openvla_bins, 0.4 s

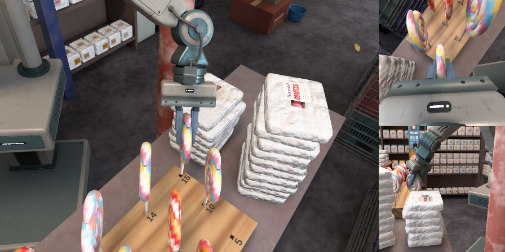R -8 25 655, -5 96 27, -99 -2 -12, 17. Camera 696, 10 -66 -74

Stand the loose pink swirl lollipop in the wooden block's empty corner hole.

127 133 132 128 128 128 0
